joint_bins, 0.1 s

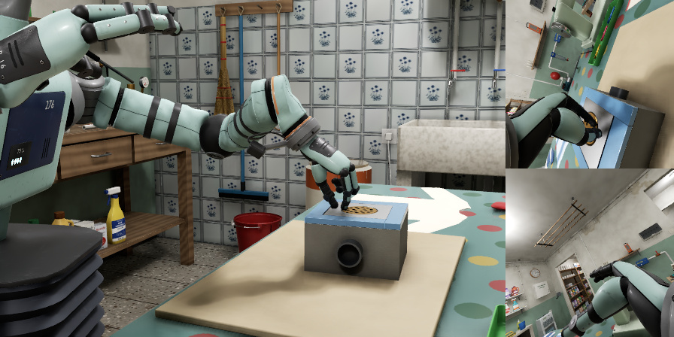R joints 16 39 58 125 -99 69 -154, 423 -399 353, 47 88 -3, 81 -42 42, 81, tips 13 -10 103, 18 89 104, 3 90 105. L joints 79 33 -47 94 68 -106 60, 628 56 117, 17 30 -94, -87 49 0, 0, tips 12 -31 105, 13 -48 105, 6 -37 62. Torso joints 145. Camera 581 -894 326, -10 98 -16, 100 10 -1

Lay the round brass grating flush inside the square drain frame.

128 128 128 128 128 128 128 255 128 128 128 128 128 128 128 128 128 128 128 128 128 128 128 128 0 128 128 128 128 128 128 128 128 128 128
